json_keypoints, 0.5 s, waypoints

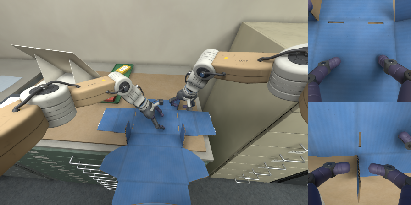R 539 -137 63, 25 13 -96, 5 99 14, 27, tips 0 -22 130, 0 22 130. L 468 -43 30, 1 -58 -81, -100 -1 0, 63, tips 0 39 146, 0 -41 146. Base. Head 0 46. Camera 98 -1 552, 69 0 -72, 0 -100 0
{"right": {"points": [508.8, -152.2, 178.0, 537.4, -160.3, 59.4, 539.7, -113.5, 66.2], "thumb": [0.0, -22.3, 129.8], "index": [0.0, 21.5, 130.4]}, "left": {"points": [467.4, 26.9, 127.8, 426.7, -43.2, 29.9, 510.1, -42.1, 30.0], "thumb": [0.0, 39.2, 145.9], "index": [0.0, -40.8, 146.0]}, "base": [0.0, 0.0, 0.000], "head": [-0.001, 0.800]}

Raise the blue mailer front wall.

{"right": {"points": [560.8, -152.7, 173.6, 601.6, -156.0, 59.5, 603.3, -123.0, 64.1], "thumb": [0.0, -14.7, 127.4], "index": [0.0, 12.4, 126.4]}, "left": {"points": [465.6, 27.2, 121.7, 421.2, -41.9, 23.2, 511.3, -40.8, 23.1], "thumb": [0.0, 43.1, 146.5], "index": [0.0, -43.4, 146.6]}, "base": [0.1, 0.0, 0.000], "head": [-0.004, 0.798]}
